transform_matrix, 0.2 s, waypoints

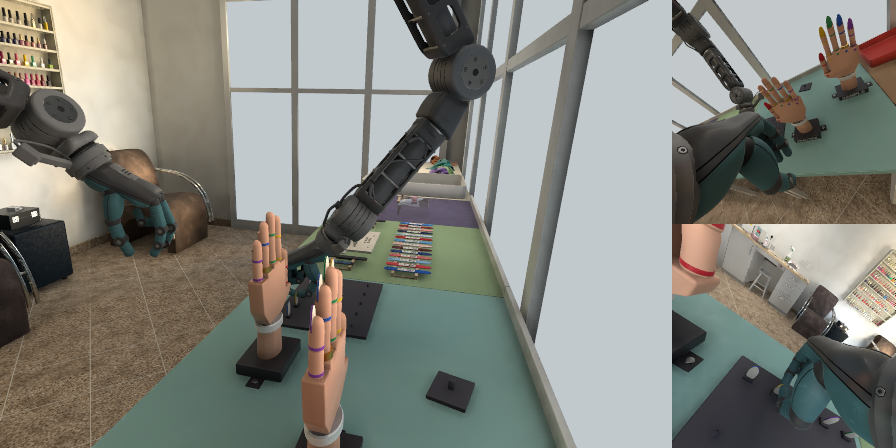R 138 -171 28, 6 4 -100, 83 55 7, 0, tips 17 38 106, 19 52 107, 6 44 63, -10 42 56. L 150 122 203, -1 -2 -100, 49 87 -2, 24, tips 15 -27 124, 24 -67 125, 6 -67 125, -10 -40 66. Camera -503 283 425, 72 -63 -28, -66 -75 2
right matrix: -0.553 0.831 0.059 0.138 0.833 0.551 0.040 -0.171 0.000 0.071 -0.997 0.028; gripper: 0.000; thumb: 0.017 0.038 0.106; index: 0.019 0.052 0.107; middle: 0.006 0.044 0.063; ring: -0.010 0.042 0.056
left matrix: -0.874 0.486 -0.006 0.150 0.486 0.874 -0.020 0.122 -0.004 -0.020 -1.000 0.203; gripper: 0.024; thumb: 0.015 -0.027 0.124; index: 0.024 -0.067 0.125; middle: 0.006 -0.067 0.125; ring: -0.010 -0.040 0.066

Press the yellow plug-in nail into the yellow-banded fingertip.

right matrix: -0.553 0.831 0.059 0.139 0.833 0.552 0.040 -0.171 0.000 0.071 -0.997 0.028; thumb: 0.018 0.044 0.103; index: 0.020 0.045 0.103
left matrix: -0.874 0.487 -0.006 0.150 0.487 0.873 -0.020 0.122 -0.005 -0.020 -1.000 0.204; gripper: 0.025; thumb: 0.015 -0.028 0.124; index: 0.025 -0.067 0.125
